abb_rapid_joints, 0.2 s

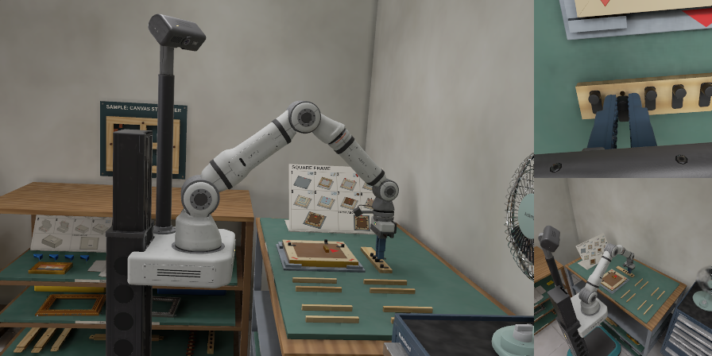R joints -9 45 88 0 47 6, 661 94 62, 1 0 -100, -6 100 0, 10. Torso joints 525. Base. Camera 217 -1526 567, 3 99 -16, 100 -2 5
MoveAbsJ [-9.0,45.1,88.0,-0.4,46.6,6.0], vmax, fine, tool0;
g_MoveTo 10.2;
Set_torso [524.9];
Set_base [0.0,0.0,0.0];

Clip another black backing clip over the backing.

MoveAbsJ [-9.1,40.8,92.4,-0.3,46.5,-5.2], vmax, fine, tool0;
g_MoveTo 0.2;
Set_base [0.1,0.0,0.0];
